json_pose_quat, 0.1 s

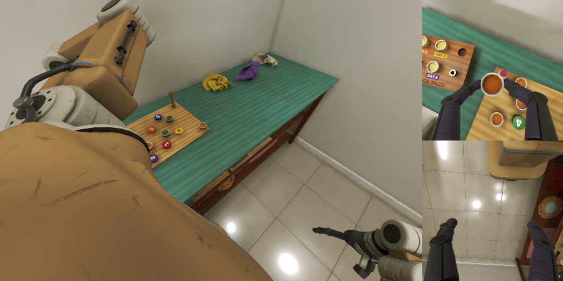R 407 -199 -24, 0 0 -100, 0 100 0, 126, tips 0 -74 146, 0 74 147. L -12 728 149, -21 43 -88, 90 43 0, 35, tips 0 26 146, 0 -26 146. Base. Head 48 51. Camera 69 59 597, 42 47 -78, 74 -67 0
{"right": {"position": [0.407, -0.199, -0.024], "rotation": [0.001, 0.000, -1.000, 0.000], "gripper": 0.126, "thumb": [0.000, -0.074, 0.146], "index": [0.000, 0.074, 0.147]}, "left": {"position": [-0.012, 0.728, 0.149], "rotation": [0.208, -0.517, -0.820, -0.132], "gripper": 0.035, "thumb": [0.000, 0.026, 0.146], "index": [0.000, -0.026, 0.146]}, "base": [0.000, 0.000, 0.000], "head": [0.837, 0.890]}

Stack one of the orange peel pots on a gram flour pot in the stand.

{"right": {"position": [0.407, -0.199, -0.023]}, "left": {"position": [-0.067, 0.730, 0.145], "rotation": [0.213, -0.488, -0.838, -0.124], "gripper": 0.020, "thumb": [0.000, 0.016, 0.143], "index": [0.000, -0.012, 0.143]}, "head": [0.836, 0.890]}
